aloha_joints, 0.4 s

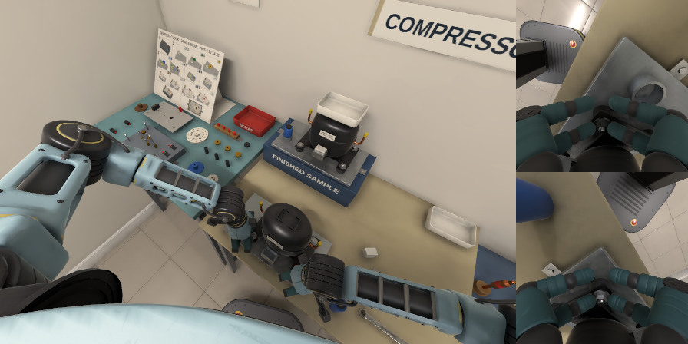R joints 32 41 -89 124 -154 79 146, 259 -77 827, 13 8 -99, -51 86 0, 15, tips 19 -15 109, 19 15 109, -19 15 109, -19 -15 109. L joints 75 38 -121 111 -120 50 94, 344 106 827, 2 -14 -99, 99 15 0, 14, tips 19 15 109, 19 -15 109, -19 -15 109, -19 15 109. Torso joints 802. Base. Camera 123 16 1493, 58 13 -80, 22 -97 0
[1.308, 0.665, -2.116, 1.932, -2.095, 0.872, 1.637, 0.12, 0.019, 0.015, 0.109, 0.019, -0.015, 0.109, -0.019, -0.015, 0.109, -0.019, 0.015, 0.109, 0.562, 0.707, -1.557, 2.156, -2.692, 1.384, 2.552, 0.13, 0.019, -0.015, 0.109, 0.019, 0.015, 0.109, -0.019, 0.015, 0.109, -0.019, -0.015, 0.109, 0.802, 0.000, 0.000, 0.000]

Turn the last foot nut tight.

[1.307, 0.664, -2.116, 1.929, -2.094, 0.871, 1.636, 0.12, 0.019, 0.015, 0.109, 0.019, -0.015, 0.109, -0.019, -0.015, 0.109, -0.019, 0.014, 0.109, 0.566, 0.710, -1.556, 2.152, -2.687, 1.380, 2.548, 0.13, 0.019, -0.016, 0.109, 0.019, 0.015, 0.109, -0.019, 0.014, 0.109, -0.019, -0.014, 0.109, 0.802, 0.000, 0.000, 0.000]
